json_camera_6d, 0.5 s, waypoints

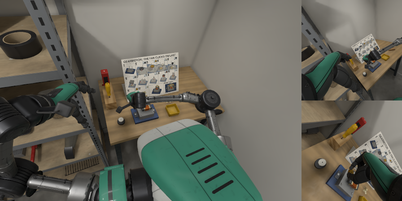R -101 32 868, 5 53 85, -48 -73 48, 3, tips 15 34 124, 16 60 125, 7 45 64, -10 43 58, -22 41 52. L -199 19 463, 23 43 88, 2 90 -44, 96, tips 15 12 123, 21 -106 124, 4 -106 125, -12 -107 122, -28 -104 102. Base. Camera 850, 11 -62 -77
{"right": {"position": [-0.101, 0.032, 0.868], "rotation": [-0.876, 0.431, -0.218, -0.480, -0.732, 0.483], "gripper": 0.003, "thumb": [0.015, 0.034, 0.124], "index": [0.016, 0.060, 0.125], "middle": [0.007, 0.045, 0.064], "ring": [-0.010, 0.043, 0.058], "little": [-0.022, 0.041, 0.052]}, "left": {"position": [-0.199, 0.019, 0.463], "rotation": [0.974, -0.114, -0.197, 0.016, 0.898, -0.441], "gripper": 0.096, "thumb": [0.015, 0.012, 0.123], "index": [0.021, -0.106, 0.124], "middle": [0.004, -0.106, 0.125], "ring": [-0.012, -0.107, 0.122], "little": [-0.028, -0.104, 0.102]}, "base": [0.000, 0.000, 0.000]}

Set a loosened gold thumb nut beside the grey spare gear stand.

{"right": {"position": [-0.137, 0.097, 0.882], "rotation": [-0.927, 0.374, -0.024, -0.337, -0.802, 0.493], "gripper": 0.000, "thumb": [0.017, 0.046, 0.120], "index": [0.017, 0.049, 0.121], "middle": [0.007, 0.045, 0.063], "ring": [-0.010, 0.043, 0.056], "little": [-0.021, 0.042, 0.051]}, "left": {"position": [-0.198, 0.019, 0.463], "rotation": [0.974, -0.114, -0.197, 0.015, 0.898, -0.440], "gripper": 0.096, "thumb": [0.015, 0.012, 0.123], "index": [0.021, -0.106, 0.124], "middle": [0.004, -0.106, 0.125], "ring": [-0.013, -0.107, 0.122], "little": [-0.028, -0.104, 0.102]}, "base": [0.000, 0.000, 0.000]}
